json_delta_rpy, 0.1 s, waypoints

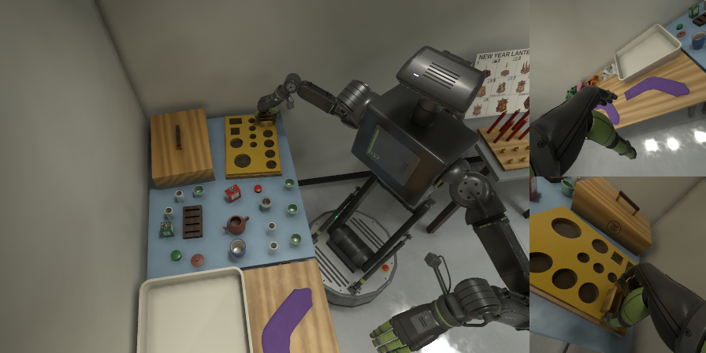R 127 -584 79, 2 -1 -100, 84 -54 2, 44, tips 15 6 124, 15 87 125, 6 44 70, -10 41 63, -22 39 56. L 434 338 344, -1 1 -100, -96 29 1, 96, tips 15 12 123, 21 -106 124, 4 -106 125, -13 -107 122, -28 -104 102. Base. Camera 773 257 1236, -33 -43 -84, -80 60 0

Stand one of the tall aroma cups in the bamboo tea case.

{"right": {"position": {"x": 0.2, "y": -0.7, "z": 31.2}, "rotation": {"roll": 0.0, "pitch": -0.1, "yaw": 0.0}, "thumb": {"thumb_x": 0.0, "thumb_y": 0.4, "thumb_z": 0.0}, "index": {"index_x": 0.0, "index_y": 0.5, "index_z": 0.0}, "middle": {"middle_x": 0.0, "middle_y": -0.2, "middle_z": 3.7}, "ring": {"ring_x": 0.0, "ring_y": -0.6, "ring_z": 3.5}, "little": {"little_x": 0.7, "little_y": -0.4, "little_z": 2.2}}, "left": {"position": {"x": -0.2, "y": -0.1, "z": 0.1}}, "base": {"forward": -0.1, "left": -0.1, "turn_left": 0.0}}
